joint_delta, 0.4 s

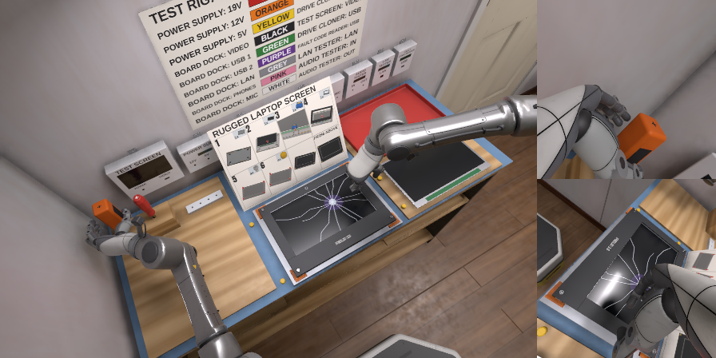R joints 89 46 -89 93 104 -62 -30, 662 -121 905, 0 -38 -93, 0 93 -38, 18, tips 16 26 122, 17 75 123, 7 47 80, -11 43 71. L joints 45 38 -17 50 -22 -43 150, 892 596 993, 95 3 -30, 4 -100 1, 69, tips 12 -8 134, 25 -93 136, 6 -94 136, -12 -95 132. Torso joints 679. Base. Camera 335 300 1726, 51 -17 -85, -46 -88 -10

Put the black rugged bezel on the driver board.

R500500500499500500500501t500500500i500500500m500500500r500500500 L422532527668543417453501t500500500i500500500m500500500r500500500 B500500500
